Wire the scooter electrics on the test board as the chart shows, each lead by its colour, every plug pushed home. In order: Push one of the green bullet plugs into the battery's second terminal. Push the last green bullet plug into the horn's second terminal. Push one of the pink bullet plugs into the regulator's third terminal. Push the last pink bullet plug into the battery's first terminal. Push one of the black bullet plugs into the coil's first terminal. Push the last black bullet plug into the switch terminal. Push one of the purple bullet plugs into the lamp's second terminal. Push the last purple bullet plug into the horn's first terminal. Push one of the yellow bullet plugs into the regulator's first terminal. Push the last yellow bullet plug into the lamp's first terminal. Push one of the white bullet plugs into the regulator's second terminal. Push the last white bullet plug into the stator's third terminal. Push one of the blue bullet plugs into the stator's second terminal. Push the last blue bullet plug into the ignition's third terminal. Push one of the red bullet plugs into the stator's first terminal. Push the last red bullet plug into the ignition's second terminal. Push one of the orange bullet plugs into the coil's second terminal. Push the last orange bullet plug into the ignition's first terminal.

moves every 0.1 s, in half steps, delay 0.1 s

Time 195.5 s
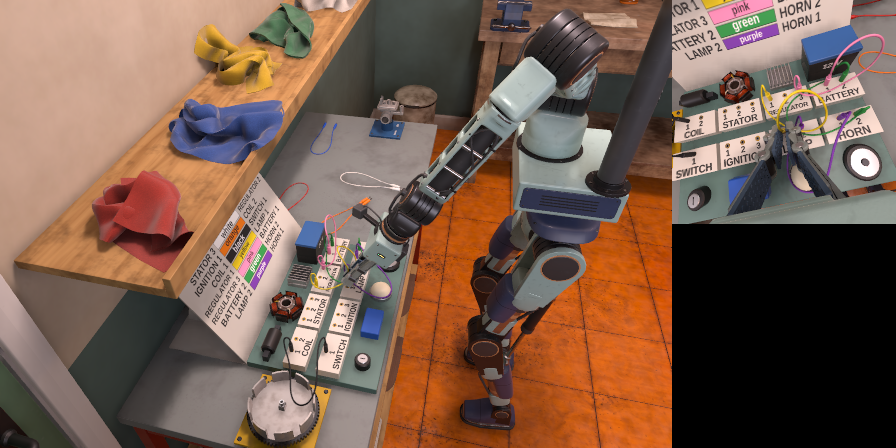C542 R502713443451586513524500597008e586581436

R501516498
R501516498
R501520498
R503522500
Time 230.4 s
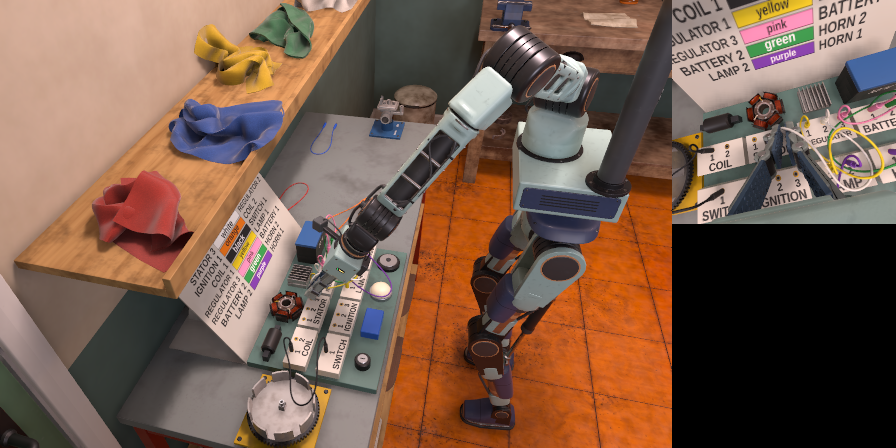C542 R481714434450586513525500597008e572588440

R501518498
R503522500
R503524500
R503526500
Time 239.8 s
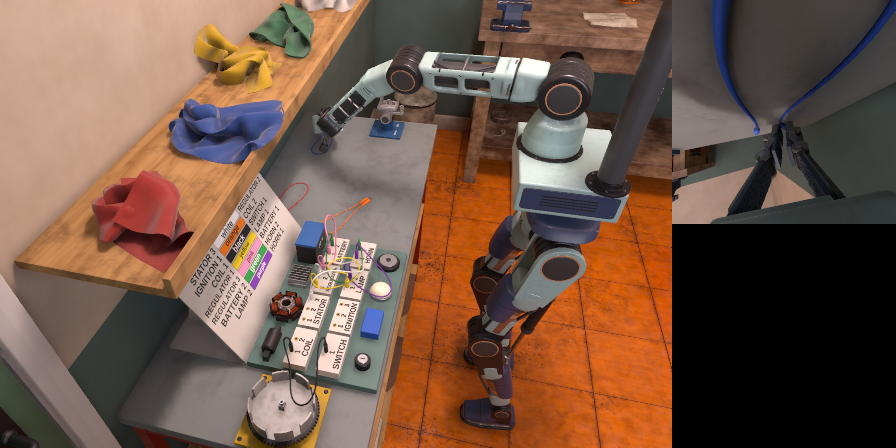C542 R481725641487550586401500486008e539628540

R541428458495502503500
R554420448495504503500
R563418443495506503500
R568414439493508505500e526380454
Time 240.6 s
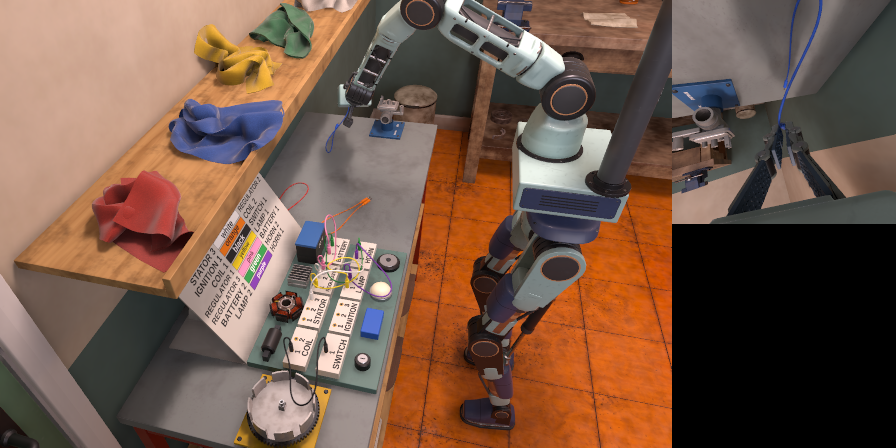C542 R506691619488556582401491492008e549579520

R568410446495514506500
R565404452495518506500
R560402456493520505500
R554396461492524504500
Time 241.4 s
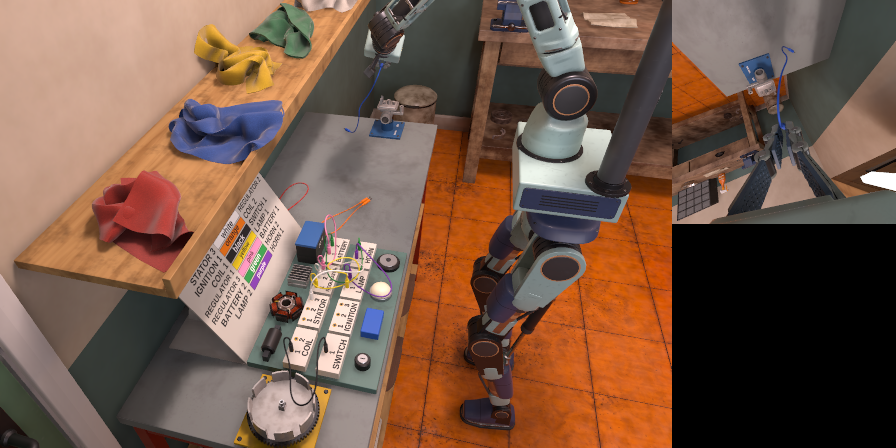C542 R530648599508564577405482525008e585548510

R515428403486544502500
R512444387485542503500
R509458382485538503500
R511470379485536503500
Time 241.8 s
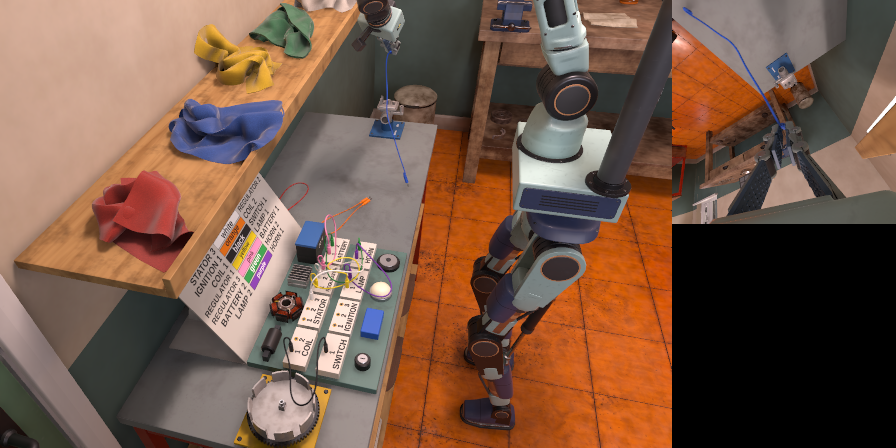C542 R533633577528572563418484554008e590546506

R511478376486534505500
R510482373485532506500
R510484373485530506500
R512486372487530507500
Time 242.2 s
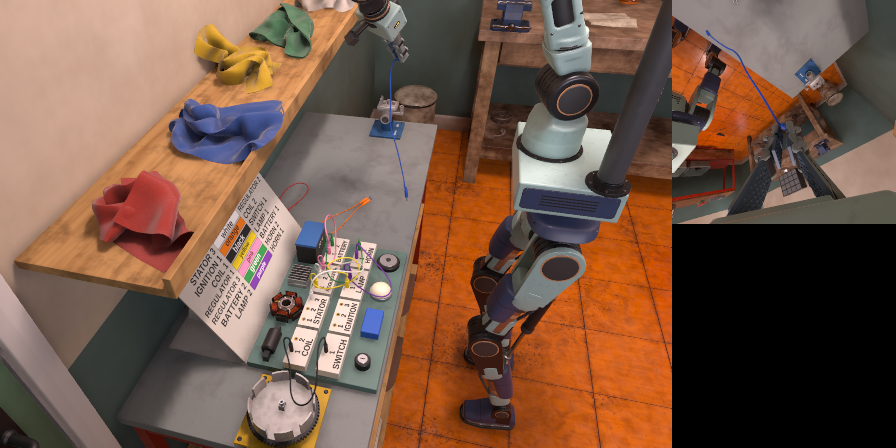C542 R536629551537579548433487573008e593544503

R512490372489528507500
R512494372489526507500
R512494372488526509500
R512496372488526509500
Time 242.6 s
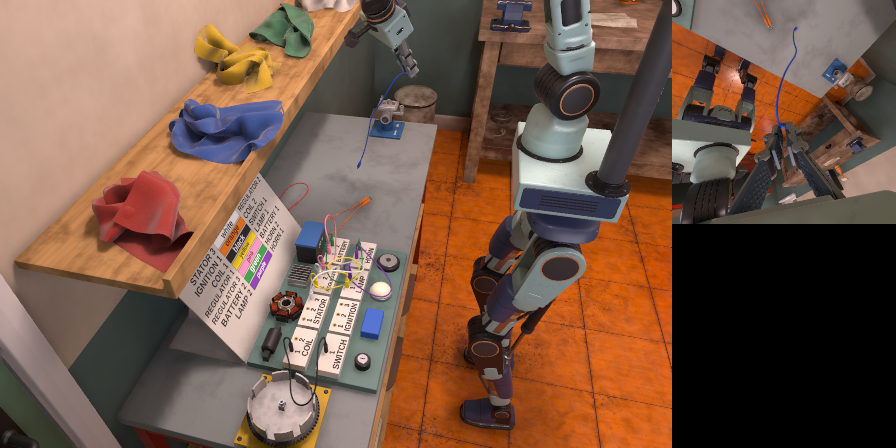C542 R539627524540585534450489586008e596543500

R512496372488524509500
R512498372488524509500
R512498372490524510500
R513500373491522511500
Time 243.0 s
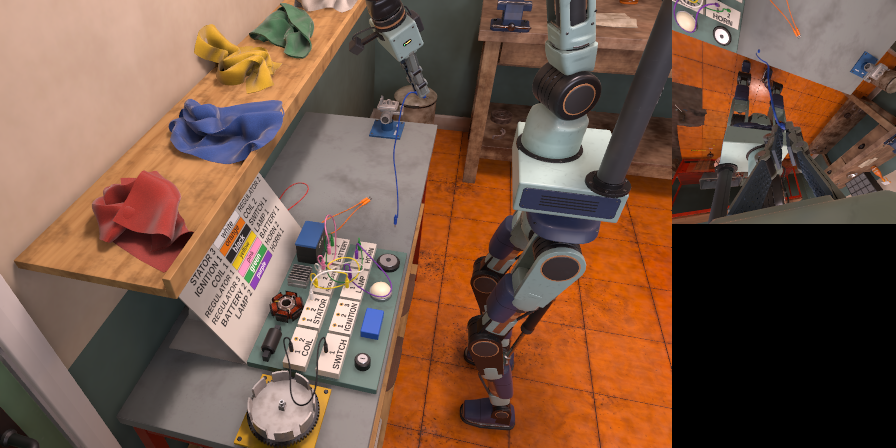C542 R543627497539590521466492594008e599543497

R513500373491522511500
R513500373491522511500
R512500372491520511500
R514502371491520511500
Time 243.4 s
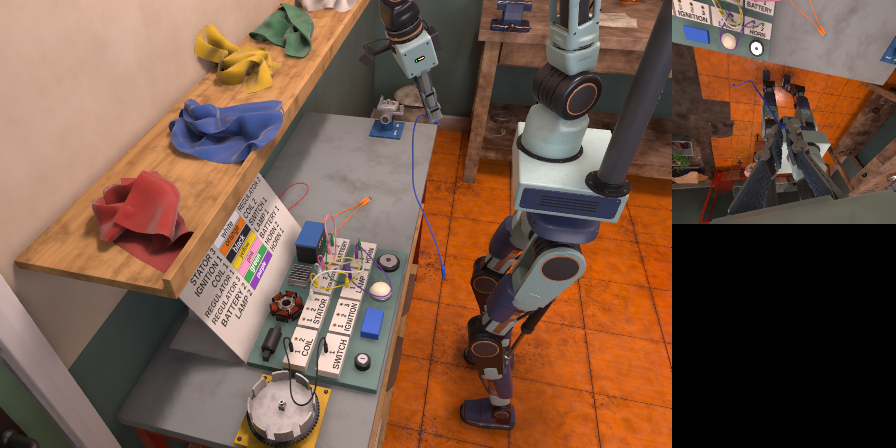C542 R546627470534593511482495598008e601542494

R514504371491520511500
R513502373493520512500
R512502377493520512500
R513504393494516511500
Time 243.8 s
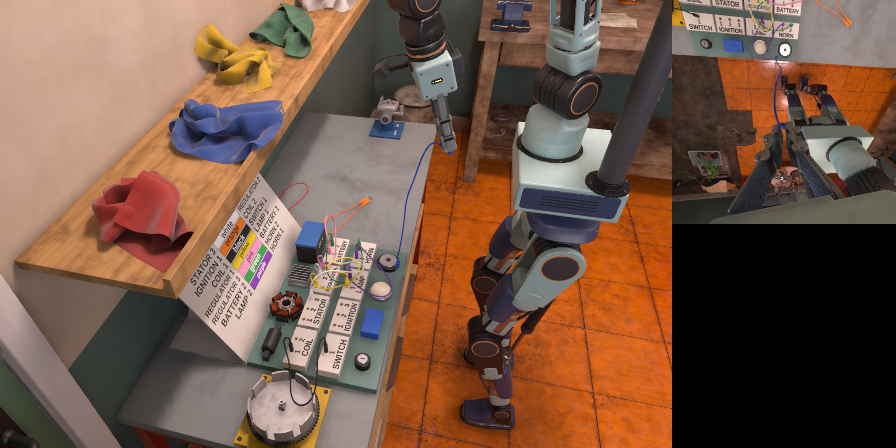C542 R549627443527596503497498600008e601543490

R510502416495512509500
R506502441495508506500
R504500460496506505500
R502500478
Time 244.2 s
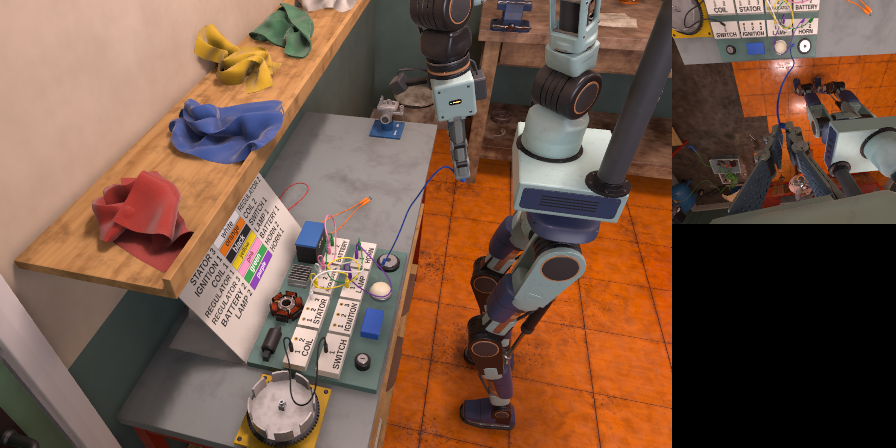C542 R551628427522598499505500600008e600544486

hold
hold
R499500502498500499500
hold
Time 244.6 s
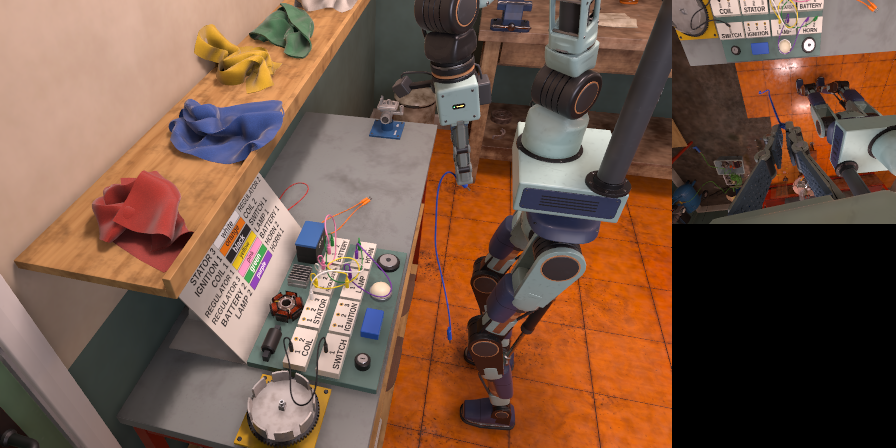C542 R551628425521598498506501600008e599544486

hold
hold
hold
hold
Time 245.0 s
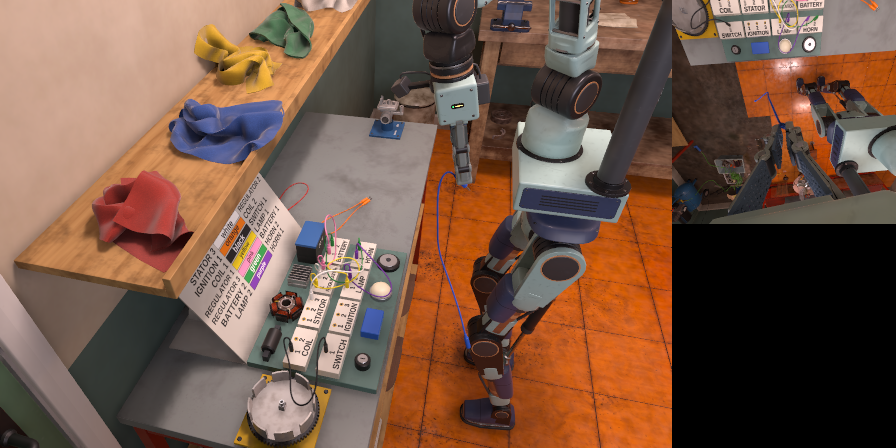C542 R551628425521598498506501600008e599544486

hold
hold
hold
hold
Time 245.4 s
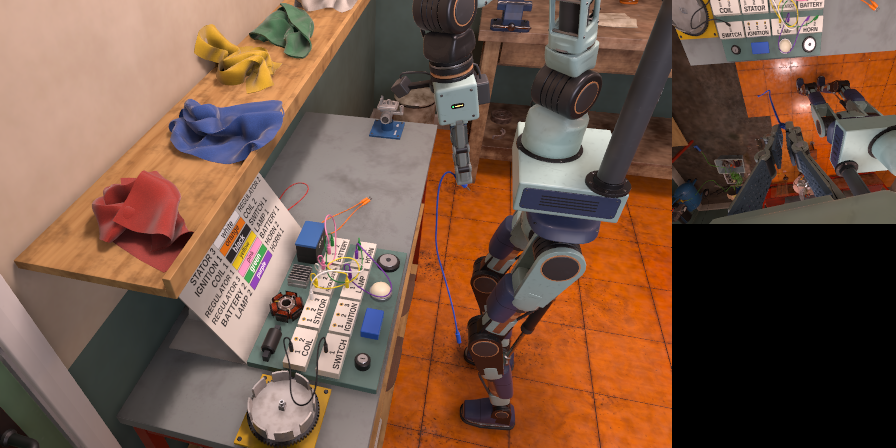C542 R551628425521598498506501600008e599544486

hold
hold
hold
hold
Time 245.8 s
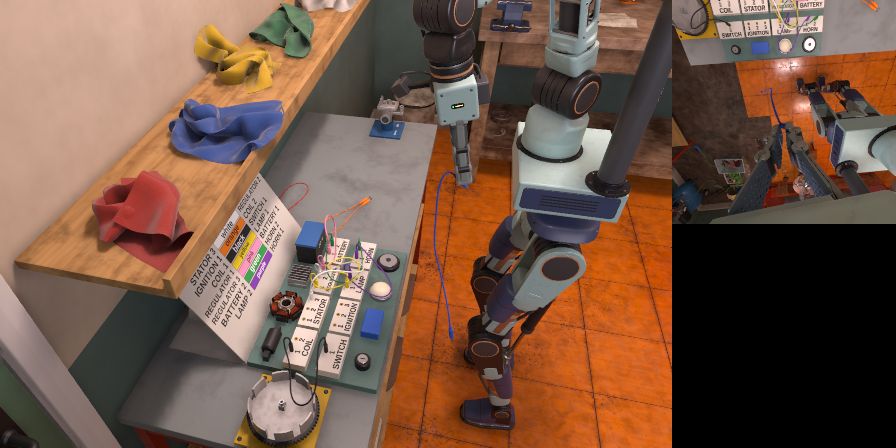C542 R551628425521598498506501600008e599544486

hold
hold
hold
hold
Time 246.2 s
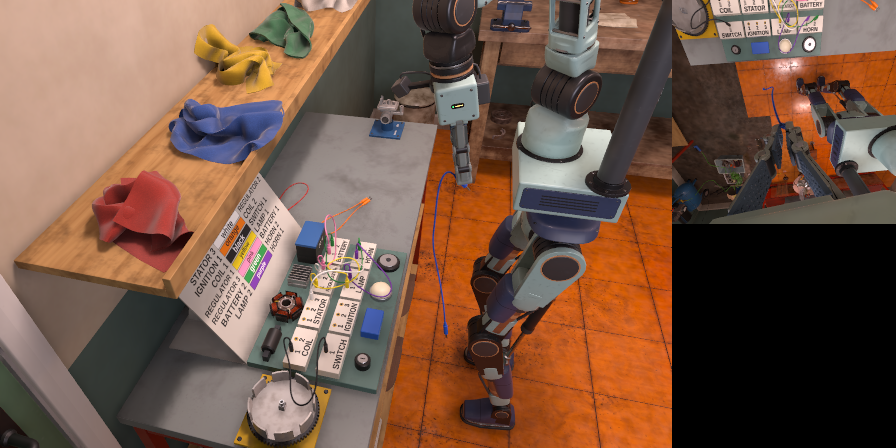C542 R551628425521598498506501600008e599544486

R515516497503502502500
R529536492503504505500
R541558486505506509500
R541576484507506513500
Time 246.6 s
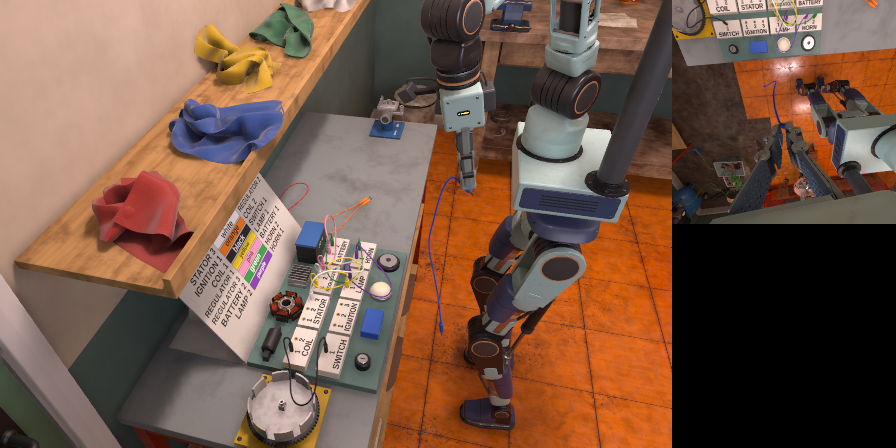C542 R555633424519598499508499600008e602543486

R528596484508508519500
R507608485509510525500
R471604492509512527500
R436592498508510529500
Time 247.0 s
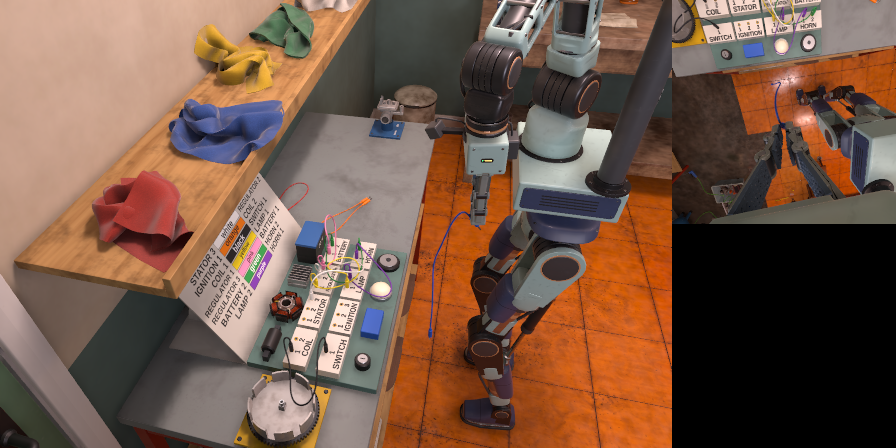C542 R560655421504600506515494599008e600545480

R409578502505508529500e471524452
R399564505502506527500
R391552509502504527500
R386544512503502525500
